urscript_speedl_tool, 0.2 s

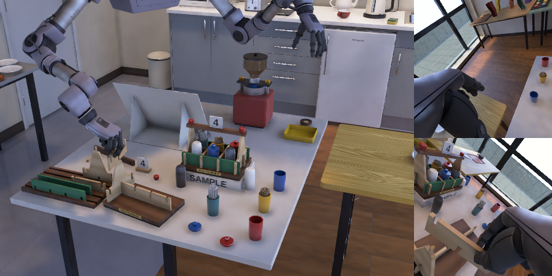R -325 734 1379, 3 100 1, 99 -3 -16, 3, tips 15 38 124, 21 56 125, 5 56 125, -12 42 56, -28 39 51. L 375 488 1756, -18 98 -4, -54 -7 84, 96, tips 15 12 123, 26 -105 124, 5 -106 125, -16 -106 122, -40 -102 103. Base. Camera 966, 0 44 90, 100 1 0

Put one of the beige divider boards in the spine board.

speedl(in_tool([0.046, 0.109, 0.186, 0.00, -0.04, 0.70]), a=5) # right
rq_move(255) # right
set_thumb([0.000, 0.000, 0.000]) # right
set_index([0.000, 0.000, 0.000]) # right
set_middle([0.000, 0.000, 0.000]) # right
set_ring([0.000, 0.000, 0.000]) # right
set_little([0.000, 0.000, 0.000]) # right
speedl(in_tool([0.000, 0.000, 0.000, 0.00, 0.00, 0.00]), a=5) # left
rq_move(0) # left
set_thumb([0.000, 0.000, 0.000]) # left
set_index([0.000, 0.000, 0.000]) # left
set_middle([0.000, 0.000, 0.000]) # left
set_ring([0.000, 0.000, 0.000]) # left
set_little([0.000, 0.000, 0.000]) # left
set_base([0.000, 0.000, 0.00])
